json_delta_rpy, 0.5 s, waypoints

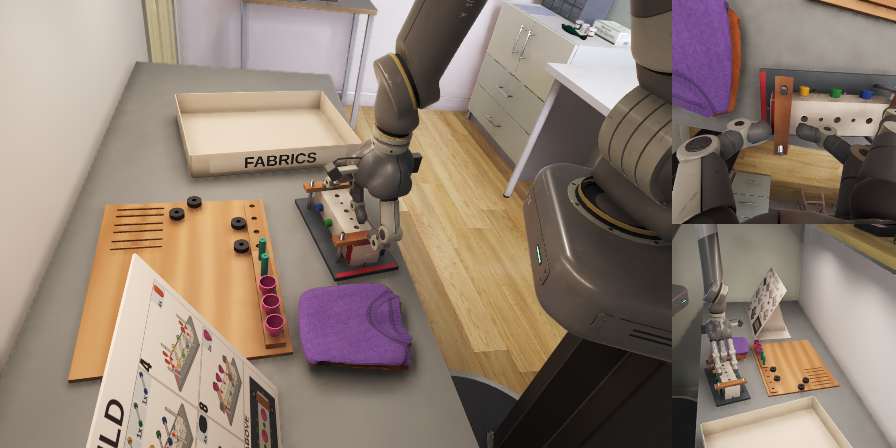R 391 -66 79, 3 -2 -100, 57 -82 3, 30, tips 0 -28 158, 30 124 157, 0 25 161, -30 120 161. Camera 367 574 588, 10 -77 -62, -96 -23 14

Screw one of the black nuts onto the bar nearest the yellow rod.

{"arm": {"position": {"x": 84.1, "y": -6.0, "z": 37.5}, "rotation": {"roll": 0.1, "pitch": 0.1, "yaw": 9.4}, "thumb": {"thumb_x": 0.0, "thumb_y": 0.3, "thumb_z": 0.0}, "index": {"index_x": 0.0, "index_y": -0.1, "index_z": 0.1}, "middle": {"middle_x": 0.0, "middle_y": 0.1, "middle_z": -0.1}, "ring": {"ring_x": 0.0, "ring_y": 3.7, "ring_z": -3.7}}}
